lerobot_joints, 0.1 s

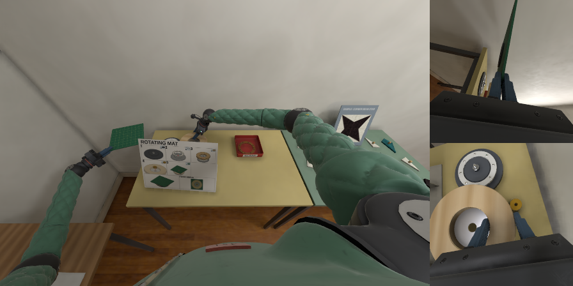R joints 66 32 -91 77 -87 44 -39, 891 -59 70, 14 53 -84, 97 -25 1, 53. L joints 20 34 -7 61 129 -60 -10, 880 490 87, 65 -76 0, 0 0 100, 5. Torso joints 857. Base. Head -14 48. Camera 142 -18 814, 64 -17 -75, -25 -97 0
{"right_j1.pos": 66.2, "right_j2.pos": 31.8, "right_j3.pos": -91.0, "right_j4.pos": 76.7, "right_j5.pos": -86.5, "right_j6.pos": 44.0, "right_j7.pos": -39.4, "right_grip.pos": 48, "left_j1.pos": 19.8, "left_j2.pos": 33.8, "left_j3.pos": -7.1, "left_j4.pos": 61.4, "left_j5.pos": 129.3, "left_j6.pos": -60.0, "left_j7.pos": -9.8, "left_grip.pos": 4, "t1.pos": 857.2, "forward.pos": 0.0, "left.pos": 0.0, "turn_left.pos": 0.0, "pan.pos": -14.3, "tilt.pos": 48.0}

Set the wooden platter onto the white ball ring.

{"right_j1.pos": 67.2, "right_j2.pos": 26.9, "right_j3.pos": -92.1, "right_j4.pos": 73.1, "right_j5.pos": -87.4, "right_j6.pos": 42.6, "right_j7.pos": -35.3, "right_grip.pos": 39, "left_j1.pos": 19.7, "left_j2.pos": 33.6, "left_j3.pos": -6.8, "left_j4.pos": 61.4, "left_j5.pos": 129.7, "left_j6.pos": -60.3, "left_j7.pos": -10.3, "left_grip.pos": 0, "t1.pos": 857.5, "forward.pos": 0.0, "left.pos": 0.0, "turn_left.pos": 0.0, "pan.pos": -14.3, "tilt.pos": 48.0}
